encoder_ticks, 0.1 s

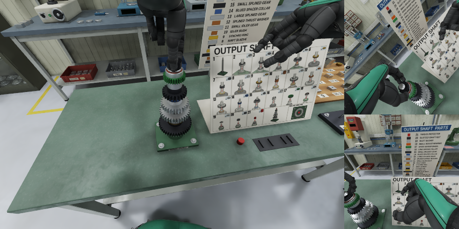R joints 106 76 -66 122 -84 61 -118, 502 -158 300, 0 61 -79, 100 0 1, 32, tips 16 15 125, 15 79 126, 6 44 74, -10 40 66, -21 39 60. L joints 124 35 -76 115 79 -99 78, 470 37 298, -1 -1 -100, -100 0 1, 29, tips 15 -25 125, 24 -68 125, 7 -69 126, -10 -40 66, -21 -39 59. Torso joints 156. Base. Camera 192 9 432, 66 9 -75, 11 -99 -3
3252,2914,1295,3435,1095,2739,706,32,16,15,125,15,79,126,6,44,74,-10,40,66,-21,39,60,3453,2449,1186,3361,2950,922,2934,29,15,-25,125,24,-68,125,7,-69,126,-10,-40,66,-21,-39,59,156,0,0,2048

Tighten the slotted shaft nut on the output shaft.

3253,2913,1295,3435,1094,2740,708,32,16,15,125,15,79,126,6,44,74,-10,40,66,-22,40,59,3461,2435,1179,3357,2945,895,2979,12,15,-35,123,23,-64,124,7,-64,124,-10,-40,65,-21,-40,58,156,0,0,2048
